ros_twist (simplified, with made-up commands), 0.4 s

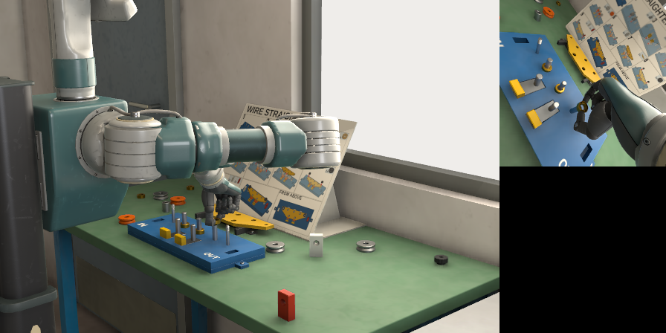R 457 94 64, 0 1 -100, 90 43 0, 10, tips 17 29 107, 18 63 108, 6 45 62, -10 43 55, -22 42 51. Base. Camera -621 -1182 602, 66 71 -23, 73 -68 -2

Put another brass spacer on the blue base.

twist: {linear: {x: -0.001, y: 0.001, z: -0.052}, angular: {x: 0.00, y: 0.00, z: 0.00}}
gripper: {position: 0.000}
thumb: {thumb_x: 0.000, thumb_y: 0.000, thumb_z: 0.000}
index: {index_x: 0.000, index_y: 0.000, index_z: 0.000}
middle: {middle_x: 0.000, middle_y: 0.000, middle_z: 0.000}
ring: {ring_x: 0.000, ring_y: 0.000, ring_z: 0.000}
little: {little_x: 0.000, little_y: 0.000, little_z: 0.000}
cmd_vel: {linear: {x: 0.000, y: 0.000}, angular: {z: 0.000}}
